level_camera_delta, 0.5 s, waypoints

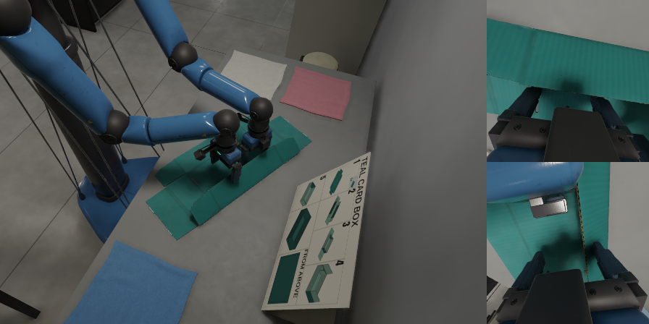R -5 883 626, 0 100 1, 67 1 -75, 94. L 98 919 719, 0 100 0, -75 0 -66, 94. Base. Camera 934, 5 80 60, 100 -6 0

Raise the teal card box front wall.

R496513506502500503500 L499517500500498500501 B500500500
